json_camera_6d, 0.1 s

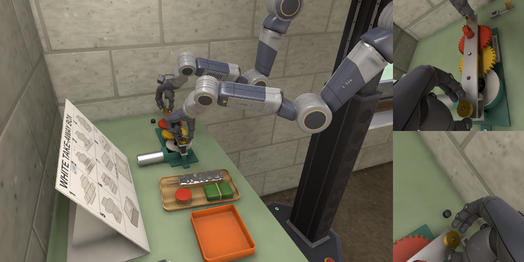R -129 -99 1134, 0 86 51, -73 -35 59, 33, tips 15 23 124, 24 71 125, 6 71 125, -10 40 66, -21 39 60. L -46 21 930, -1 86 51, 73 36 -59, 32, tips 15 -23 124, 24 -70 126, 7 -71 125, -10 -40 66, -22 -39 59. Base. Camera 601, 1 -86 -51
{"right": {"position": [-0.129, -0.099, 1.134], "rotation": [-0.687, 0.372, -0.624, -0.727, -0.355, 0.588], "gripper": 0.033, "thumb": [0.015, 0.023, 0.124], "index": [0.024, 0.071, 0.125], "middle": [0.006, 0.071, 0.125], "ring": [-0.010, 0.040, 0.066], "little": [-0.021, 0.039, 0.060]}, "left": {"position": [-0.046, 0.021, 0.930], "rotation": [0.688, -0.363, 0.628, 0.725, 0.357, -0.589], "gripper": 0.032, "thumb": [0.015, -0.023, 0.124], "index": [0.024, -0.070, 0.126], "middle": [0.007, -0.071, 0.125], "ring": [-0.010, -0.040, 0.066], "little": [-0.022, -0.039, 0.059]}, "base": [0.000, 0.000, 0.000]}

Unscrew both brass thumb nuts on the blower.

{"right": {"position": [-0.129, -0.093, 1.137], "rotation": [-0.684, 0.369, -0.629, -0.729, -0.353, 0.586], "gripper": 0.025, "thumb": [0.015, 0.027, 0.123], "index": [0.024, 0.068, 0.125], "middle": [0.006, 0.068, 0.125], "ring": [-0.010, 0.040, 0.066], "little": [-0.021, 0.039, 0.059]}, "left": {"position": [-0.046, 0.027, 0.933], "rotation": [0.685, -0.365, 0.631, 0.729, 0.356, -0.585], "gripper": 0.024, "thumb": [0.015, -0.027, 0.124], "index": [0.024, -0.064, 0.126], "middle": [0.007, -0.065, 0.125], "ring": [-0.010, -0.041, 0.066], "little": [-0.021, -0.039, 0.059]}, "base": [0.000, 0.000, 0.000]}
